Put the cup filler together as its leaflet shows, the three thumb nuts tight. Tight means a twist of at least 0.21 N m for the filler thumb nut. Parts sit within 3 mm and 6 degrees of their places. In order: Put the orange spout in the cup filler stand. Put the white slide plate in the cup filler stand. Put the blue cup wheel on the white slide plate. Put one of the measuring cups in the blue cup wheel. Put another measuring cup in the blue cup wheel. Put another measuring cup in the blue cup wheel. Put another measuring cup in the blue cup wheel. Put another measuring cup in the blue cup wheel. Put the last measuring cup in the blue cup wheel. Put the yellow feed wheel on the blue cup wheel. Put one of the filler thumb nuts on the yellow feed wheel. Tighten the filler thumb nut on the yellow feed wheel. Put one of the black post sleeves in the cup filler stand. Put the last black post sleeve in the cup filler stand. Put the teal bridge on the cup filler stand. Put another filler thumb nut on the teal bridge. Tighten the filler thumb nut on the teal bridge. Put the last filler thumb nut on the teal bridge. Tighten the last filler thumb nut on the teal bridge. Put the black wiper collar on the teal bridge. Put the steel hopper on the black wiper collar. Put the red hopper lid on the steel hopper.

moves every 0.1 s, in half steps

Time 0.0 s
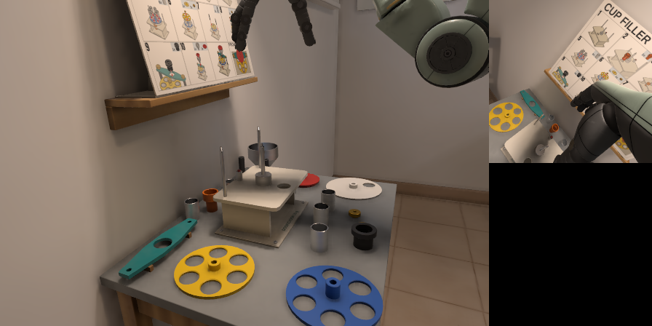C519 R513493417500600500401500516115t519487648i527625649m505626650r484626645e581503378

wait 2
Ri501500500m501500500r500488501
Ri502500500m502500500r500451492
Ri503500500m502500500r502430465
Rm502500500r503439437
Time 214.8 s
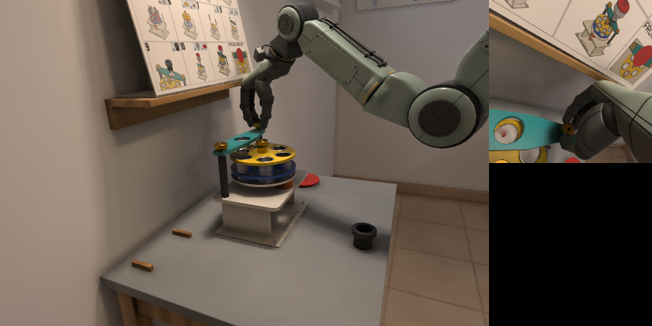C519 R506541455500600505443496582019t519537648i531575650m508575650r487552568e580527377

R500502500500576498500
R500502500500578498500
R500502500500578498500
R500500500502556498500
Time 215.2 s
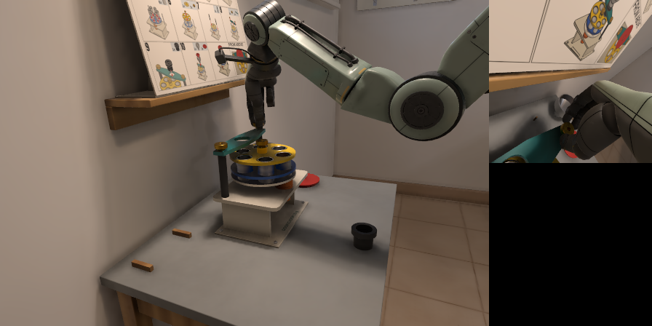C519 R505541455503600504503496600019t519537648i531575650m508575650r487552568e570523376

R500496500
R502494500
R502494500498500500500
R502492500
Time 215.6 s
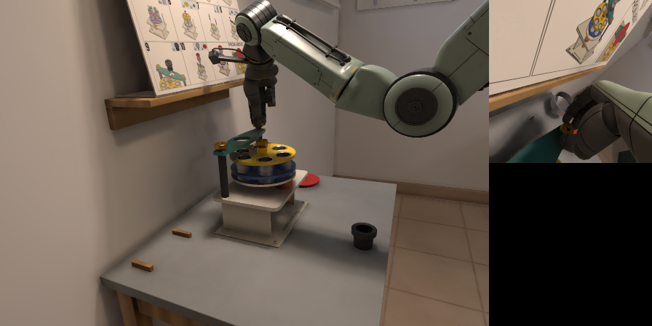C519 R505541455504600504508496600019t519537648i531575650m508575650r487552568e568521376

hold
hold
R502494500t502511497i499494498m500496498
Rt500502500i500499500m500499500
Rt500499500i500501500m500501500
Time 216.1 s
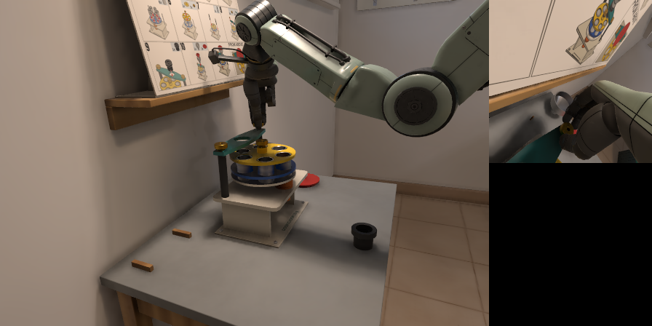C519 R505541455504600503508496600020t520537648i531576650m508575650r487552568e568521376

hold
Rt500500499i500501500m500501500
Rt500500499m500502500
R500498500500488500500t500499500i500501500
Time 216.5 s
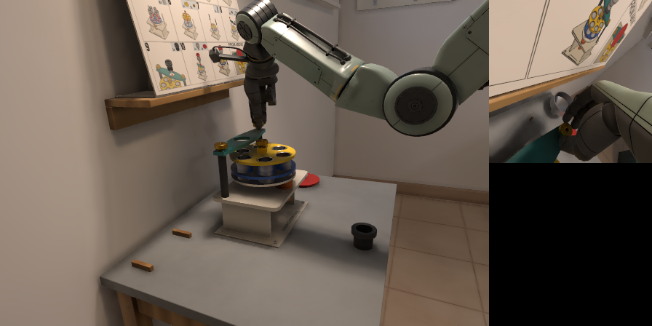C519 R506540455504600504508496600023t519535648i531577650m508577650r487552568e567521376

R500500500500458500500t500495500i500505500m500506500r500499502
R500500500500430500500t500494501i500506500m500506500r500498506
R502498500500420500500r500497508
R502498500500420502500r500498508
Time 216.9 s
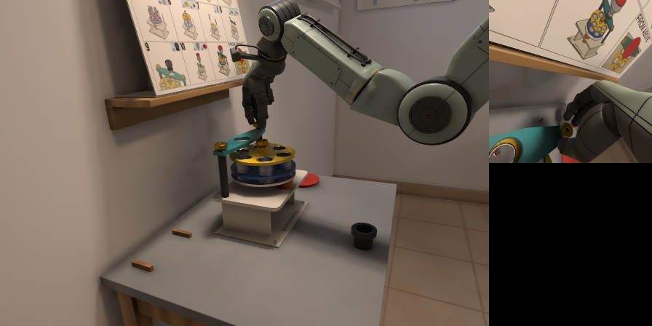C519 R506540455503600505464496593034t519530649i531583650m508583650r487550573e575525376

R502500500500420502500m500501500r500499506
R500500500500422502500
R500500500500424502500r500500502
R494504487496446501500
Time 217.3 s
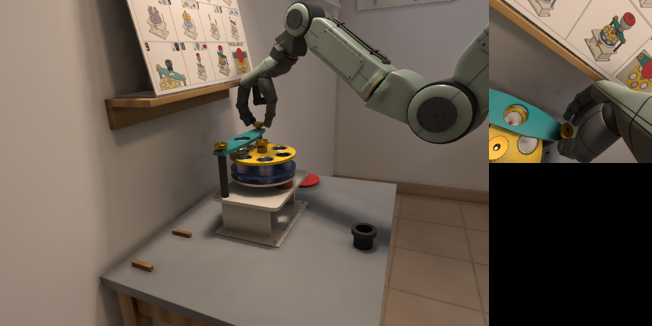C519 R505540455500600506418496558036t519529649i531583650m508584650r487549579e582526381

R483508470490478500500
R498508459490496498500
R524504458
R532500484
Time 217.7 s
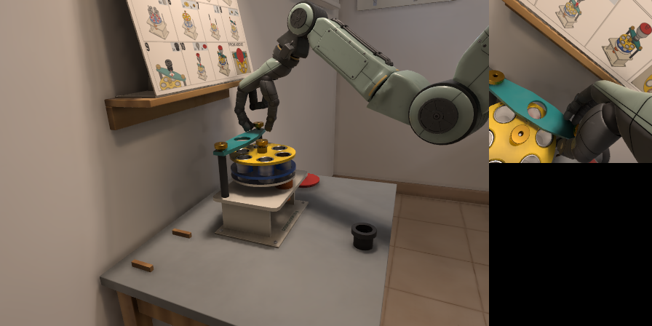C519 R506542447500600501413500549037t519529649i531583650m508586651r487549579e583527380

R521500520m500497499
R518500546
R526502556m498491498
R539502550m497486497
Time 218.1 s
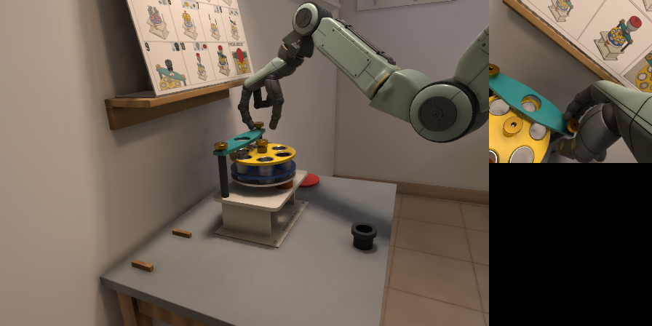C519 R509542453500600500412500548042t519529649i532586650m509592652r487549579e584526383

R545500539m498486497
R519500528i496489498m499494498
R474502517i497483498m500502501
R446500484i498487498m501504501
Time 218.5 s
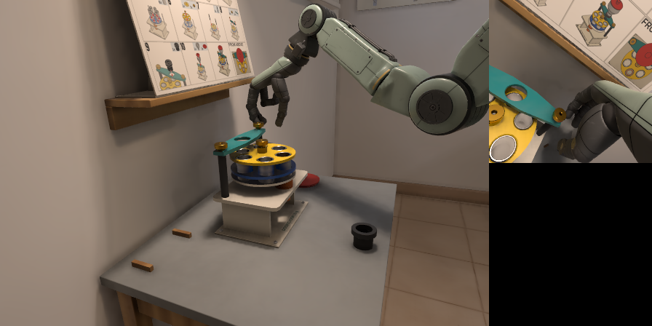C519 R511542460500600500413500550034t519529649i530584650m508579649r487549579e584524387

R442500440i500494499m501504501
R475500426i500499500
R520498441i501504501m500501500
R534498482
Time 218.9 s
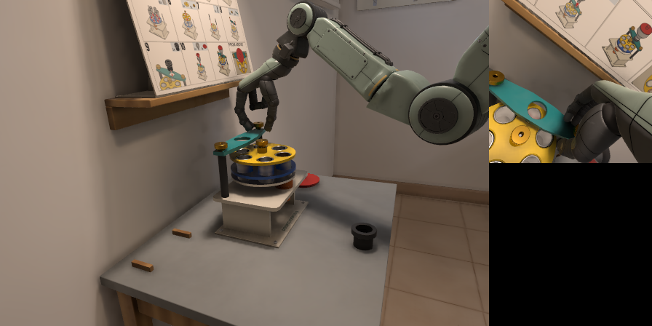C519 R505542448500600501413500550034t519529649i530579649m509584650r487549579e583527379

R522500525
R517502550i500502500m499495499
R526502558i500501500m497493499
R539502550m497487498
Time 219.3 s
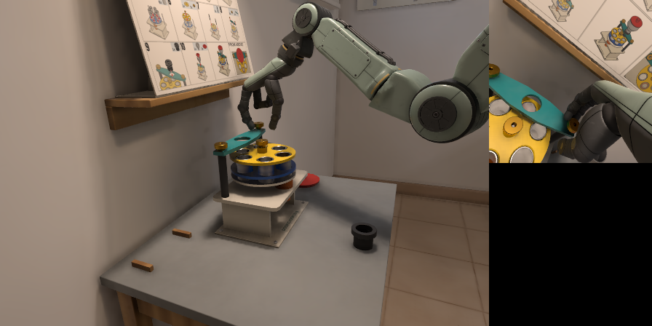C519 R508542453500600500412500548042t519529649i531586650m509592652r487549579e584526383

R545500539m498487497
R519498530i497488499
R474500517i498483498m500501500
R448500484i499487498m501504501
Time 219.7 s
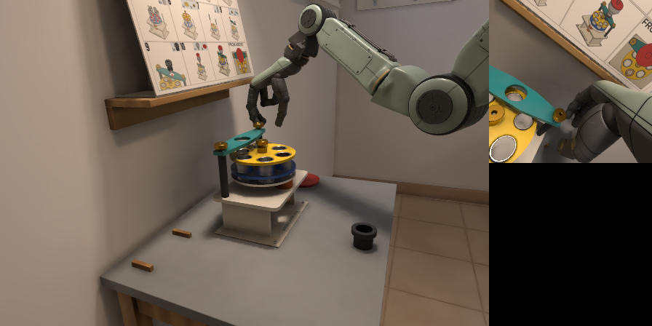C519 R511542460500600500413500550035t519529649i530584650m508580649r487549579e584524387

R444500440
R475500426
R517498442i500502500
R532498484i501505501
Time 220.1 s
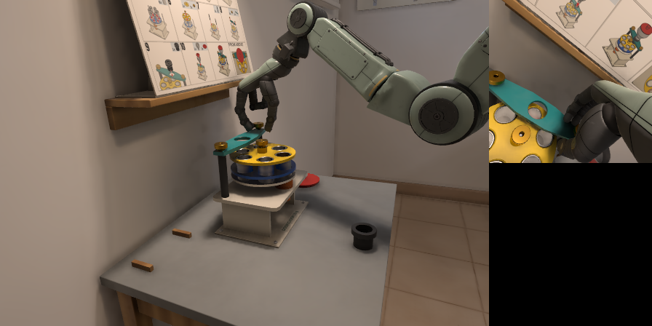C519 R506542447500600501413500550034t519529649i530578649m509586650r487549579e583527379

R522500525
R517502548498500500500m498496499
R526502558i500501500m497494498
R538502554i500501500m497488497
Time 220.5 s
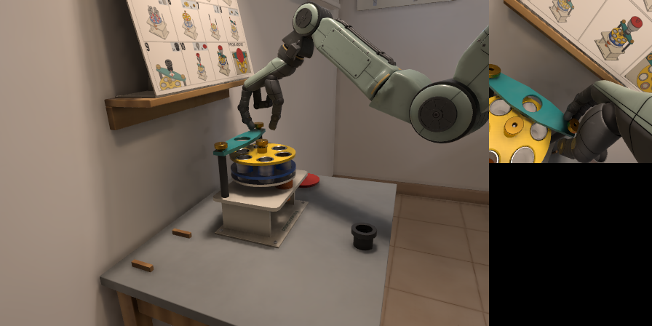C519 R508542453500600500412500548041t519529649i532585650m509593652r487549579e584526383

R545498541m498486497
R521500530i497489499
R476502518i497483498m500501500
R448500484i498487498m501504501
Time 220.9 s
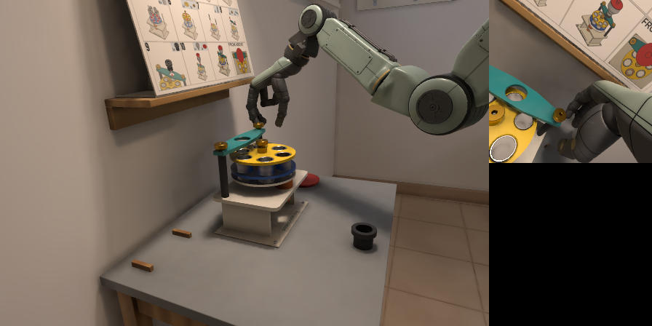C519 R511542460500600500413500549035t519529649i530584650m507580649r487549579e584524387

R444500440i499493498
R475500426i500496499
R517498442i501502500
R532498484i501505501
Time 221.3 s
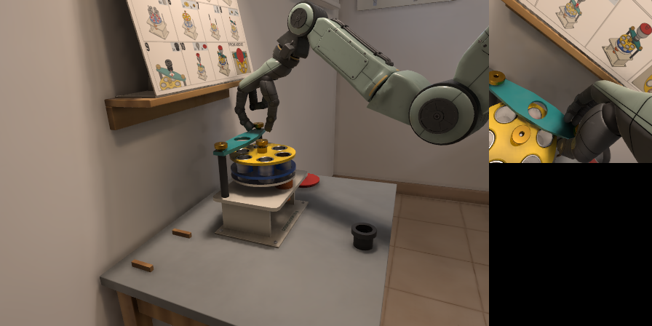C519 R505542448500600500413500549033t519529649i530578649m508584650r487549579e583527380

R521500527
R517500550m499496499
R526502558m498494499
R539502552m497488497
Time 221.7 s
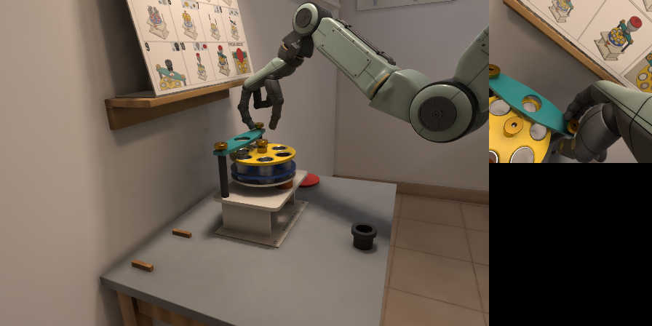C519 R508542453499600500412500548041t519529649i531586650m509592652r487549579e584526383

R545500541i499498500m498487497
R519500530i497489499m499492498
R476500518i498484498m500501500
R448500484i499487498
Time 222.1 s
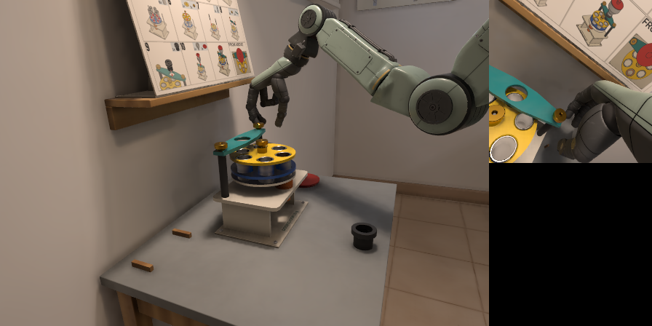C519 R511542460500600500413500549035t519529649i530585650m508580649r487549579e584524387

R444500442m500504501
R475500428i500497500m500502501
R519496443i501503501
R534498484i501505501
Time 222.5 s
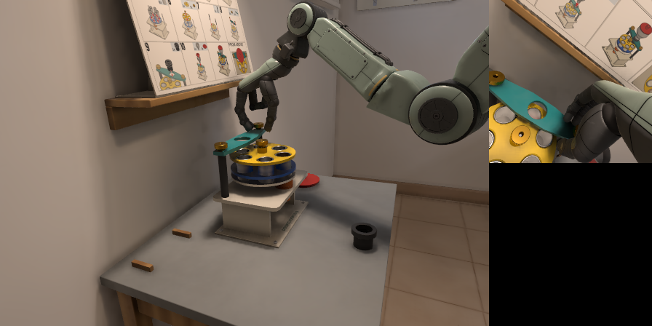C519 R506541447500600501413500549035t519529649i530579649m508587651r487549579e583527380

R522502525m500497499
R517502548m499494498
R528502558i500501500m498492498
R539500552m497487497
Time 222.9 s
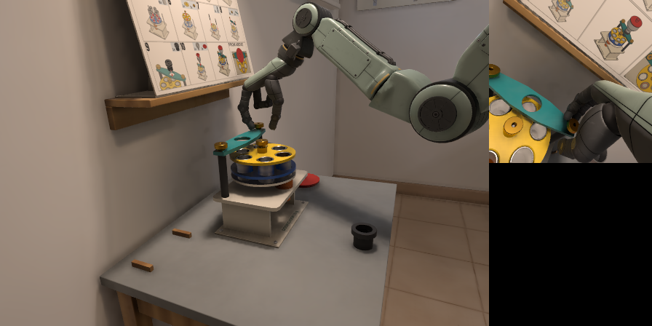C519 R509542453499600500412500548042t519529649i532586650m509592651r487549579e584526383

R545498539m498486497
R519500530i497489499
R474502519i497483498m500501501
R448500484i498487498m501504501
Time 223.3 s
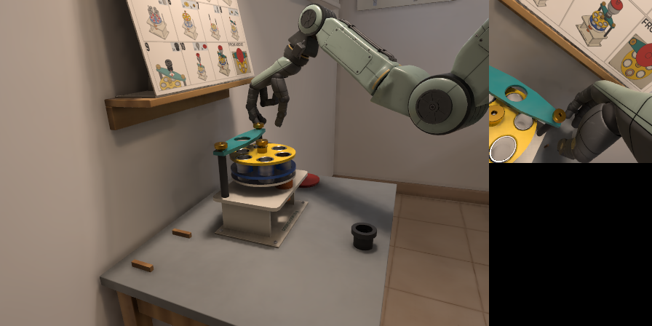C519 R511542460500600500413500549034t519529649i530584650m507579649r487549579e584524387

R446500441
R477502426i500499500
R519498443i501503500m500501500
R532498484i501504501
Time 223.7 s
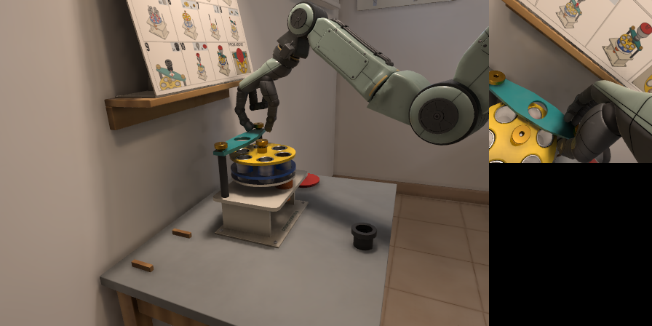C519 R505542448500600500413500549034t519529649i530579649m508584650r487549579e583527380

R521500527i501504501
R517502550
R528502558m498493499
R541502553m497488498
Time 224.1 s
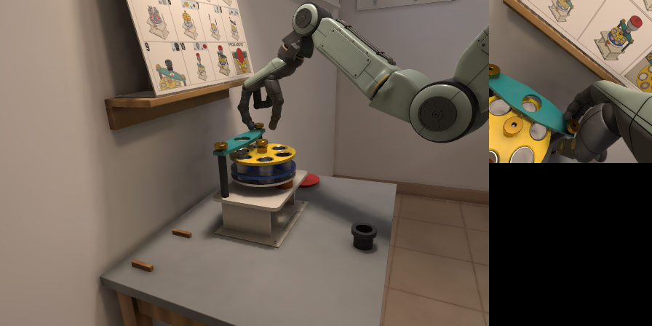C519 R509542453500600500412500548042t519529649i532587651m509592652r487549579e584526383

R545498539i499497499m498487497
R517498530i497488498
R474500519i498483498m500501500
R465500512i499487498m501503501
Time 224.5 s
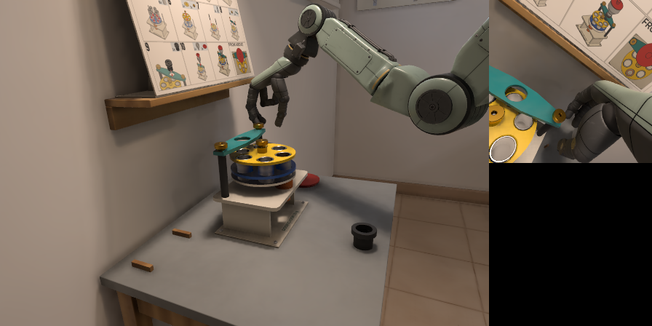C519 R511542460500600500413500549035t519529649i530584650m507580649r487549579e584524387

R480500506m501504501
R496500501i500501500
Ri501505501
hold
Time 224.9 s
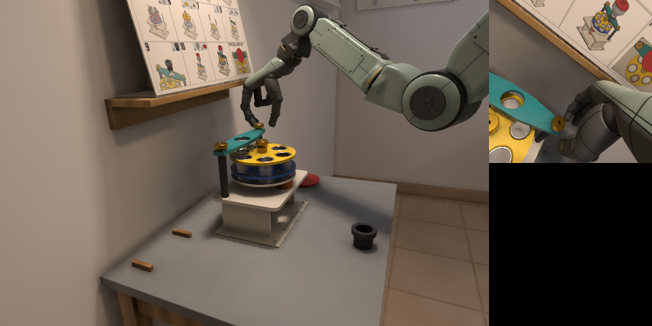C519 R508542460500600500413500549034t519529649i530580649m508584650r487549579e582523388

R485500475
R463500436
R479500427
R519500443
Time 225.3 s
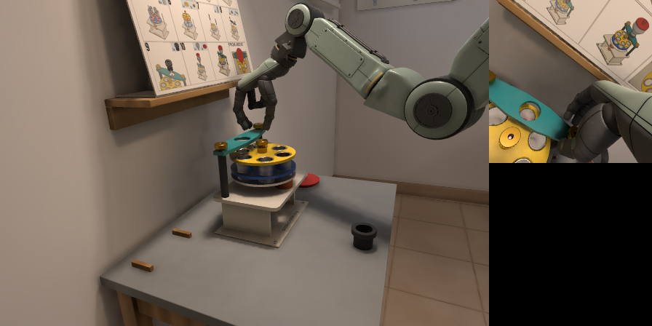C519 R504542452500600500413500549036t519529649i531583650m508584650r487549579e582526382

R532500482
R522500523
R517500548m499495499
R526502558m497492498
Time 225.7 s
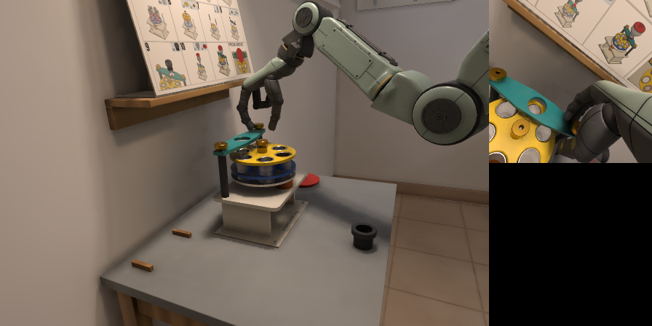C519 R507541450499600500412499548041t519529649i531583650m511594652r487549579e584526382

R539502550m497486497
R546500537m498487497
R517500528i497488499m500495499
R474500517i497483498m500502501
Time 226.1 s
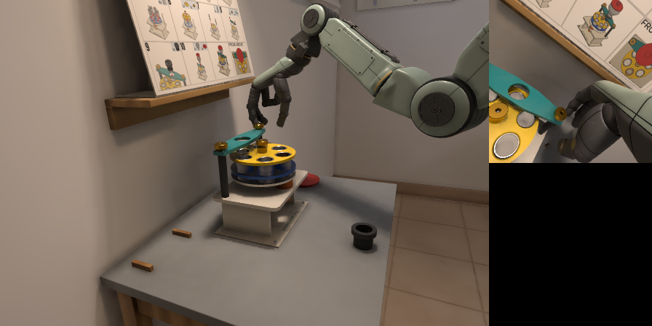C519 R513542459499600500413500549038t519529649i531591651m507579649r487549579e585525386

R448500484i498487498m501504501
R444500440i499493498
R475502426i500498500
R519498443i501503501
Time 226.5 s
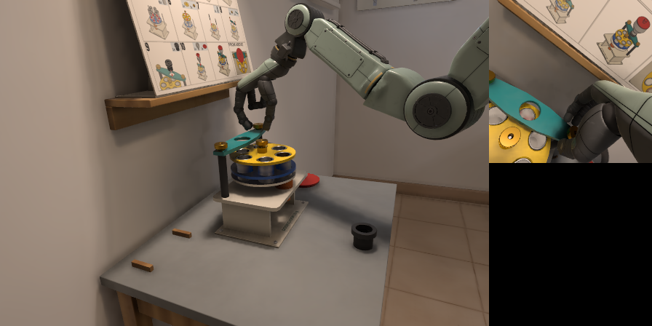C519 R504542452500600500413500549033t519529649i530578649m508583650r487549579e582526382

R534498484i501505501
R522500525
R517502548
R526502558i500501500m497493498
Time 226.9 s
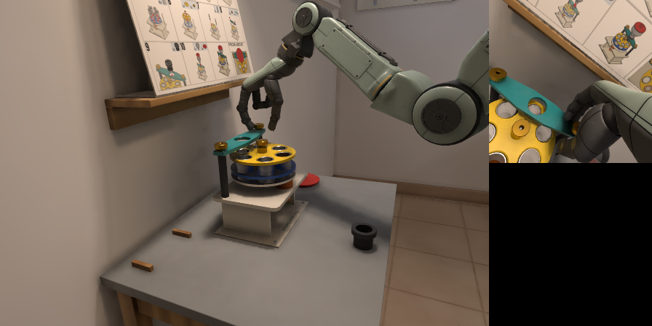C519 R507541449499600500412499548039t519529649i531583650m511591651r487549579e584526382

R539502552m497487497
R545498539m498487497
R521498530i497489499
R479500524t500501500i497492499m500500501
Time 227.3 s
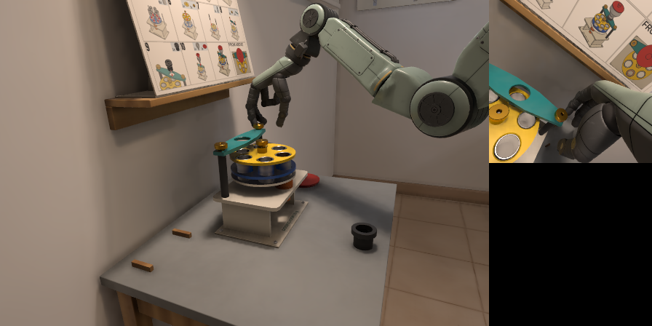C519 R513541459499600500413500549038t519529649i531592651m507580649r487549579e585525386

R457502500t500505500i499504499m501499501
R460502474m501498501
R477502471t500502500i500502500m501500500
R493500484t501508498i500489499m500497499r500500499
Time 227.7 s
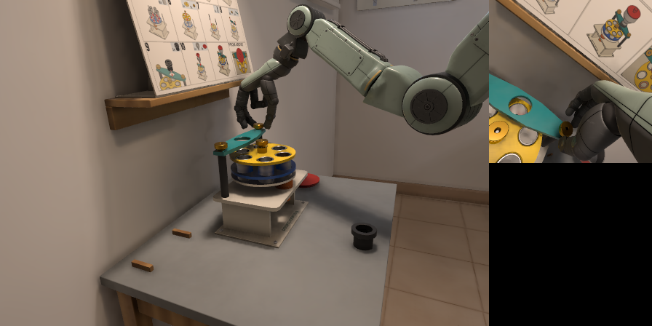C519 R505542456500600500413500549035t519533649i530595650m508579650r487549579e582524385

Rt500502500i500498500m500499500r500500501
R501500504i500498500m500498500
Rt499497500i500499500m500501500r500500501
Rt500498500i500492500
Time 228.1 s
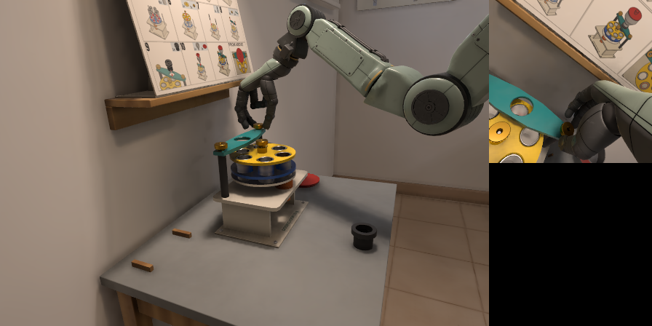C519 R505542456500600500413500549030t520534649i530589650m509578650r487549580e582524385

Ri500490500
Ri500489500
Ri500489500
Ri500489500
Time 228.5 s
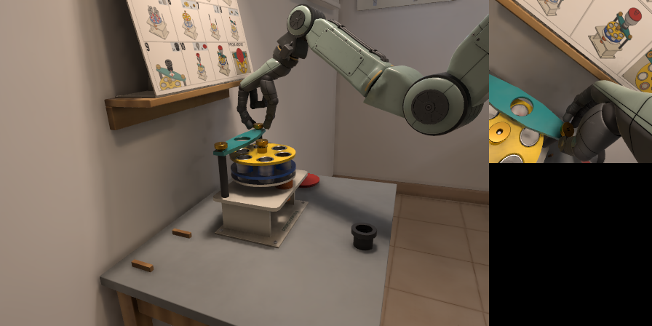C519 R505542456500600500413500549026t520533649i531577650m509579649r487549580e582524385

Rt501513497i499496498m499494498r500500498
Rt502526492i498492496m499488496r500500496
Rt504534487i498488494m499485494
Rt504529489m500489496r500500496
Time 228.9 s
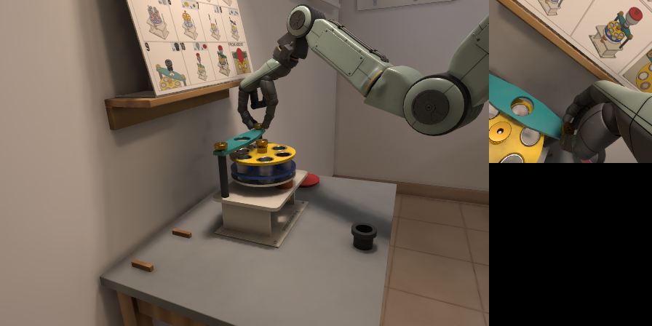C519 R506542456500600500413500549018t519538648i530575649m508575648r487549577e582524385

R498498502500512500500t504530489i498485495m499488495r500500497
R494498501500528500500r500500497
R494498499502544500500r500500497
R494498499502560500500t506530488m500489495r500501497
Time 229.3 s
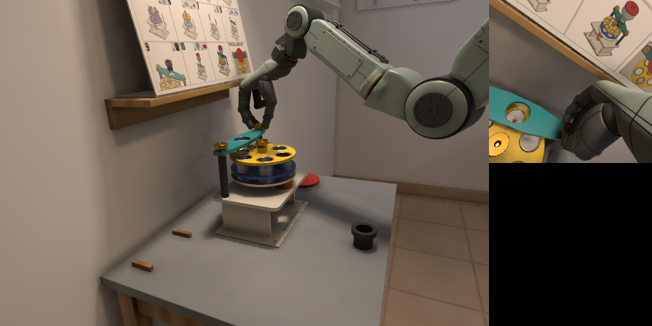C519 R505542456500600500421500561017t517537648i531574649m507573648r487549573e581525382

R496498501500570500500
R496498501500572500500i497487495r500501497
R496498501502572500500
R498498502502574498500t511530488m500488495r500501497
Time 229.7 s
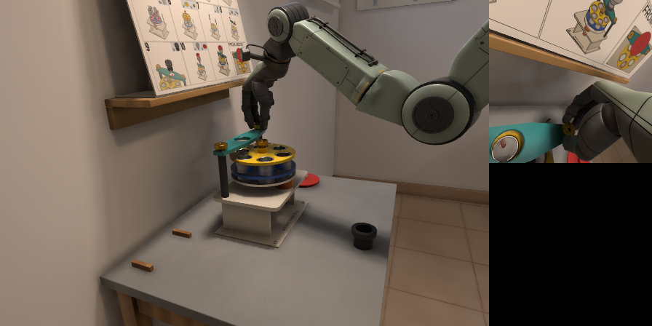C519 R505542455499600500467500594017t513538647i531573649m507575648r487550569e576525377

R497498504500574498500
R498498502500572498500t514530488m500487494r499502499
R500498502502552498500
hold
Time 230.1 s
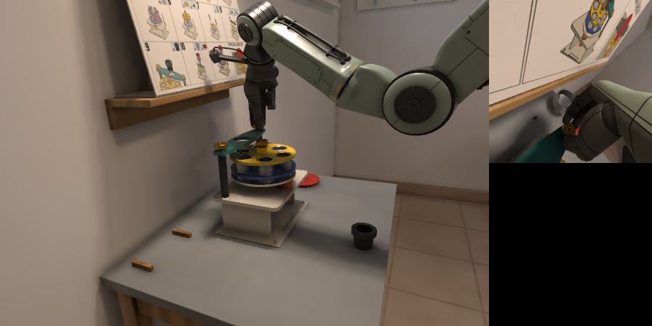C519 R505542455500600500514500599017t513538647i531572648m508576648r486552568e567520377

R502498502500506500500t515530489i498489496m499485493
hold
R500498502t514527491i498490496m499486494
Rt506513497i499495499m499494498
Rt499500500i499500500m500500501
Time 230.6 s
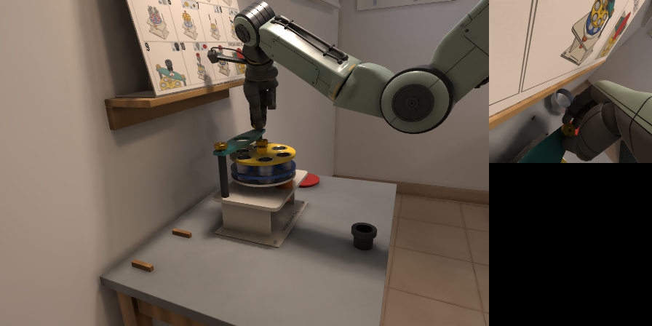C519 R505542455500600500516500599018t513538647i531572649m508576648r486552568e567520377

Ri500501500m500501500
Rt500500499i500501500
Ri500501500m500501500
R500500500500500500500m500501500
R500500500500476500500t502501500i500501500
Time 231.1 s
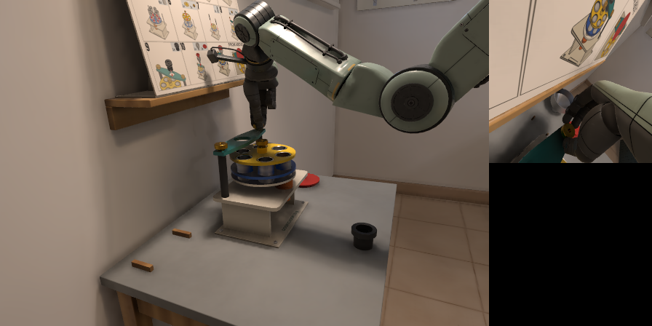C519 R505542456500600500517500599022t512535647i531574649m508578649r486552568e567520377

R500500500500442500500
R502500500500424500500t502502500
R502500500500420500500i500499500m500499500
R502500500500422502500m500498500
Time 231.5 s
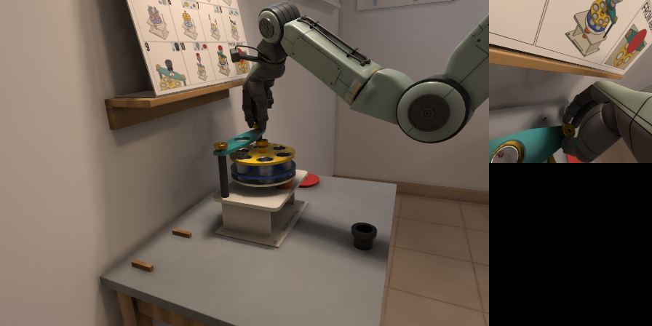C519 R505542455501600500466500594023t514534647i531575649m508578649r486552568e575525377

R502500500500422502500t500503499
R502500502500424502500t500504499
R500500502498424502500
R502500502498440502500t505502501i499502501m500501501r501496512
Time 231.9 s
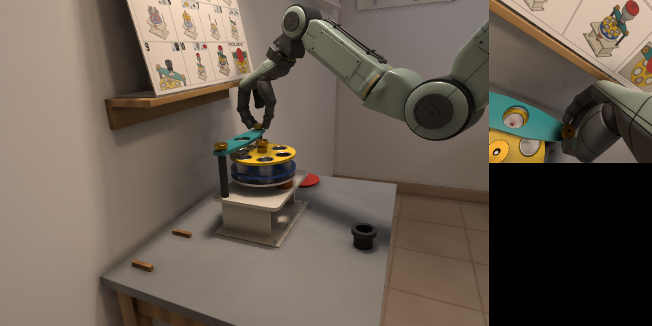C519 R505542455500600501425500566022t514534647i531574649m508576649r486552568e581524383

R504500503500472502500t506505500i499500500m500499500r501497510
Rt505509499i499498500m500497499r500499504
R500500498500498500500t501505499i500498499m500498499r500500497
Rt500501500i500499500m500501500r500500497
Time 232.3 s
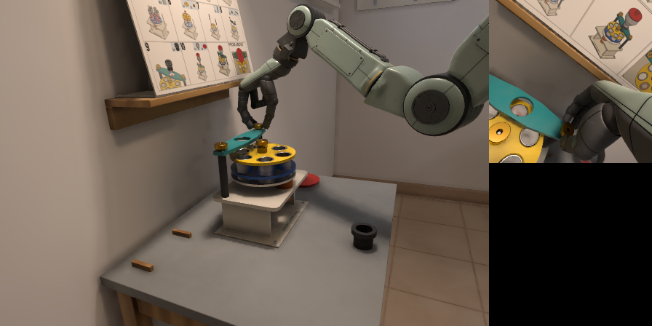C519 R506542456500600500413500549021t518536648i531576650m508576649r486549575e582524385

Rt500505499i500496499m500498500r500501497
R500500500t501514496i499492498m500494498
Rt501513496i499493498r500501497
Rt501514496i499493498r500501497
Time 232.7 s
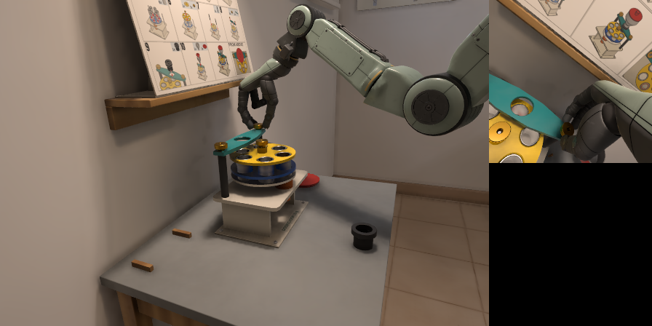C519 R506542456500600500413500549019t517537648i531575650m508575649r486550572e582524385

R498500500500510500500t501517495i498491497m499493497r500501497
R496500497500524500500t501520493i498489496m499492496r500501497
R496498497500538500500t502522492m499491496
R496500497500554500500t504524492i498489496m500490496
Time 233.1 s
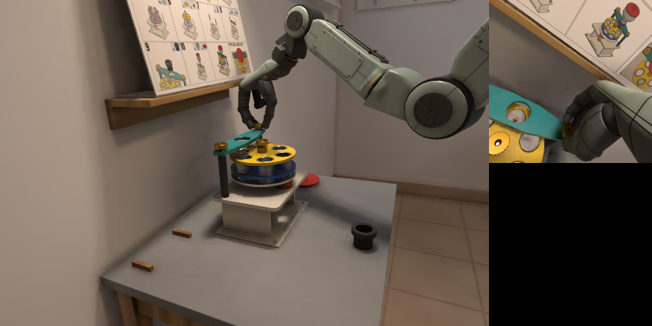C519 R505542455500600500422500563018t514537647i531574649m507575648r486551568e581525382

R498498498500562500500t506527491i498488496m500489495
R498498500500564500500t509529489i498487495m500487494
R498498500500564498500t511528490
R498498498500564498500t514528490
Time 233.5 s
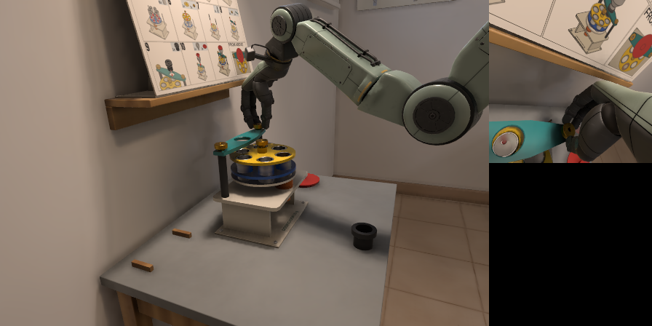C519 R505542455499600500460500591015t507540646i531572648m508575648r486551568e577525378

R498498498500566498500i497488496m499486494
R498498498500566498500
R500498498502552498500t518526491
Ri497486495
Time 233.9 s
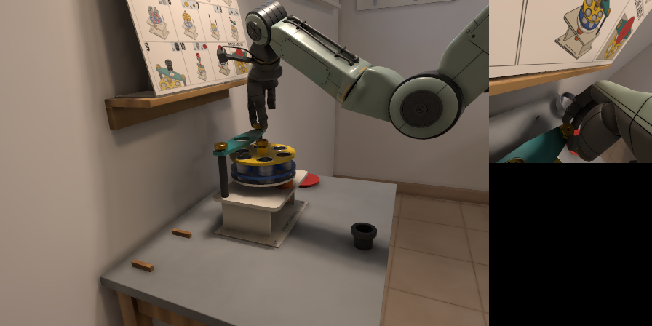C519 R506542456500600500503500600012t507542645i531573649m508573648r486551568e570522377

R494498497500506498500
Rt519525491i497484494m499490495
hold
Rt510513497i498492497m500495498
Rt499500500i499500500m501500500
